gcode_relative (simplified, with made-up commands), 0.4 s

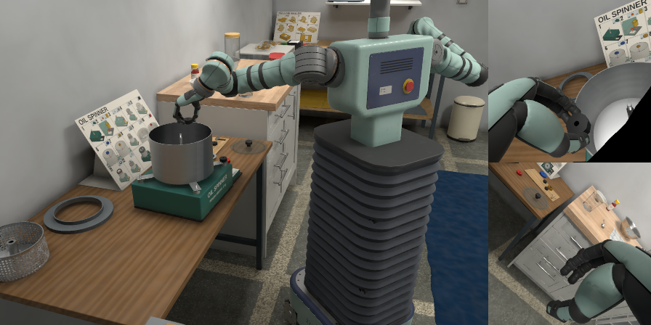R 301 -378 1077, 0 0 -100, 72 69 0, 33, tips 12 16 105, 21 62 105, 5 62 105. L 159 606 1069, 28 -12 -95, -31 -95 3, 20, tips 13 -23 104, 20 -56 105, 6 -55 105. Base. Camera -991 1013 1501, 80 -42 -43, -47 -88 -1

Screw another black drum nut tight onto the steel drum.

T1 G91 G1 X0.1 Y0.5 Z0.0
T2 G91 G1 X-43.7 Y9.0 Z-77.3 A0.1 B0.3 C-1.5 S5.2
